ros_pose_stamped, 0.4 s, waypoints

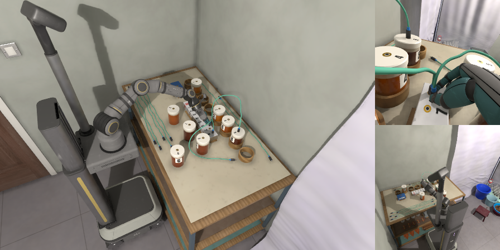R 649 -66 105, 51 -15 -85, -26 -97 2, 0, tips 11 39 103, 13 58 105, 6 38 53. Base. Camera 67 -939 1187, 30 61 -73, 90 -44 0
pose: {position: {x: 0.6490, y: -0.0658, z: 0.1054}, orientation: {x: 0.953, y: -0.124, z: 0.272, w: 0.044}}
gripper: {position: 0.0000}
thumb: {thumb_x: 0.0111, thumb_y: 0.0387, thumb_z: 0.1034}
index: {index_x: 0.0132, index_y: 0.0584, index_z: 0.1048}
middle: {middle_x: 0.0057, middle_y: 0.0383, middle_z: 0.0525}
base: {forward: 0.0000, left: 0.0000, turn_left: 0.000}

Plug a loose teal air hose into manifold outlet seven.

pose: {position: {x: 0.6499, y: -0.0654, z: 0.1167}, orientation: {x: 0.953, y: -0.124, z: 0.272, w: 0.044}}
thumb: {thumb_x: 0.0162, thumb_y: 0.0596, thumb_z: 0.0935}
index: {index_x: 0.0161, index_y: 0.0361, index_z: 0.0968}
middle: {middle_x: 0.0058, middle_y: 0.0384, middle_z: 0.0525}
base: {forward: 0.0000, left: 0.0002, turn_left: 0.000}
